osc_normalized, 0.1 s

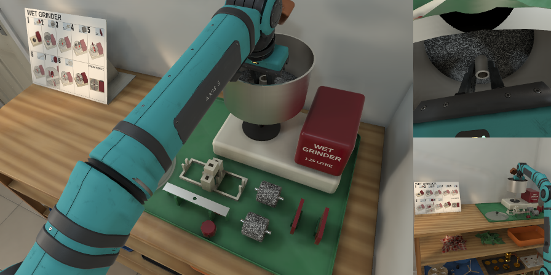R 857 134 234, 32 5 -95, -16 99 0, 25. Base. Camera 383 -163 667, 43 50 -75, 67 -74 -10

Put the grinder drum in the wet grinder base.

[0.000, -0.001, -0.077, 0.000, 0.000, 0.000, 1.00, 0.000, 0.000, 0.000]
